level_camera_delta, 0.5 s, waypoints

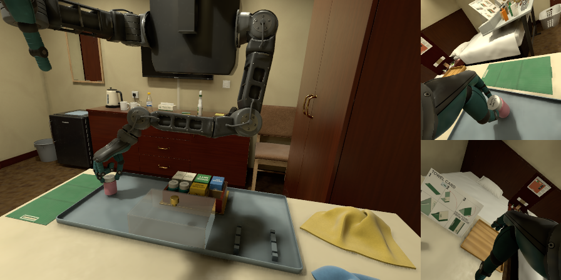R -278 -8 294, 0 100 0, -20 0 -98, 96, tips 15 -12 123, 21 106 124, 4 106 125, -13 107 122. L -319 334 614, -1 100 -1, 84 2 54, 15, tips 15 -25 124, 15 -68 125, 7 -43 71, -10 -40 63. Camera 1204, 1 30 96, 100 -4 0

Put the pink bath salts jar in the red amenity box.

R500500500 L512417498500500500485t502483496i502516496m500500495r500499495
